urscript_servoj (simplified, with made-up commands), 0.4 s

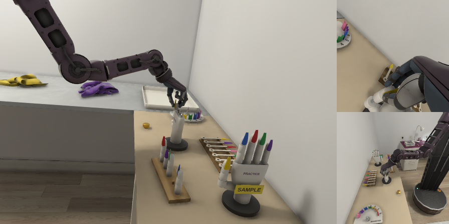R joints 10 22 53 81 -10 -65 21, 322 -623 145, 2 -10 -99, 27 -96 10, 9, tips 12 28 104, 20 48 105, 5 52 105, -8 36 47, -18 35 42. Torso joints 813. Base. Camera -592 -642 424, 94 5 -33, 9 -99 12
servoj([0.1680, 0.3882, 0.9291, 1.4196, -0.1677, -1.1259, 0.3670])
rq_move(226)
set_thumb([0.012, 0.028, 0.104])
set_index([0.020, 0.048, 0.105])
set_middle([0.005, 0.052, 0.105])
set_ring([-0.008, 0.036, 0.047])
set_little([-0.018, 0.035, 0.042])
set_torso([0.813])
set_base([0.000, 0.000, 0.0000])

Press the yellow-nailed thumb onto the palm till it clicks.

servoj([0.1917, 0.3885, 0.9297, 1.3858, -0.2078, -1.1338, 0.4034])
rq_move(255)
set_thumb([0.013, 0.040, 0.100])
set_index([0.019, 0.043, 0.103])
set_middle([0.005, 0.045, 0.102])
set_little([-0.018, 0.034, 0.043])
set_base([0.000, 0.000, 0.0003])
